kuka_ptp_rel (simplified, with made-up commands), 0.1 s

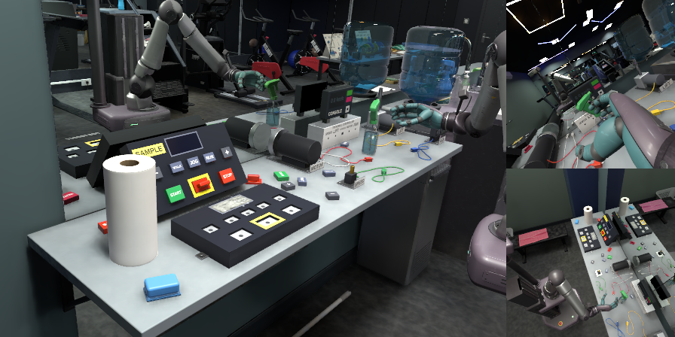R joints 37 24 -30 115 116 76 -66, 465 -305 160, 82 52 -26, 57 -79 23, 72, tips 15 3 124, 21 90 125, 4 91 125, -13 91 122, -27 88 109. Torso joints 476. Base. Camera 126 1178 514, 48 -80 -36, -85 -53 5

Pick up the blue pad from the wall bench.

PTP_REL {A1 -1.72, A2 -2.05, A3 0.47, A4 0.95, A5 -2.45, A6 -0.55, A7 -2.19}
GRIP(72.5)
